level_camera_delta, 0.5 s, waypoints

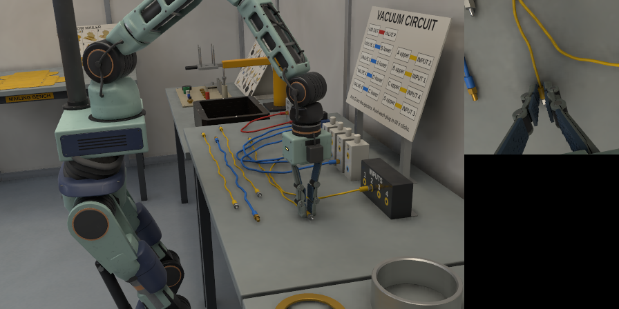R 145 542 1112, 0 100 0, 95 0 32, 11. Base. Camera 564, -2 34 94, 100 5 0

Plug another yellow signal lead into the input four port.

R503461484500488500490 B500500500
